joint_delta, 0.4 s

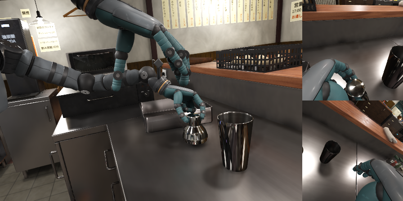R joints 100 35 -80 98 -112 87 -119, 521 -92 261, 0 0 -100, 100 0 0, 96, tips 15 -12 123, 21 106 124, 4 106 125, -13 107 122, -28 104 102. L joints 52 33 -43 67 59 -45 45, 642 149 86, 16 -61 -77, -97 -26 0, 37, tips 15 -20 124, 24 -72 125, 6 -72 125, -10 -40 61, -21 -40 55. Torso joints 727. Camera 533 -424 316, -4 96 -26, 99 0 -12

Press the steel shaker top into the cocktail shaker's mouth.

R500500500501500500501500 L573519507575467389602485t501481496i499509498m500510497r500499496l500499497
